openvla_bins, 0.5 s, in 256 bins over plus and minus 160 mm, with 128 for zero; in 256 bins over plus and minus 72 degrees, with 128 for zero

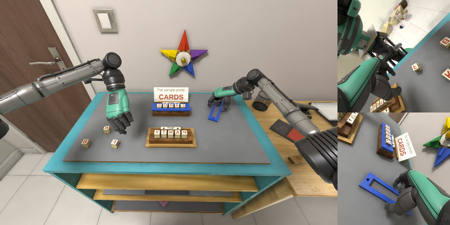R 249 -25 678, -1 70 72, -89 -34 31, 34, tips 15 13 124, 15 81 125, 6 44 74, -10 40 66, -21 39 60. L -161 50 486, 23 70 68, 2 -70 71, 20, tips 15 -22 124, 15 -72 126, 6 -43 74, -10 -40 66, -21 -39 60. Base. Head 1 36. Camera 474, 0 -73 -69

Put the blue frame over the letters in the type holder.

128 129 128 127 129 127 90 128 128 128 128 128 128 128 128 128 128 128 128 128 128 128 128 128 128 128 128 128 54 128 128 128 128 128 128 128 128 128 128 128 128 128 128 128 128 128 128 128 128
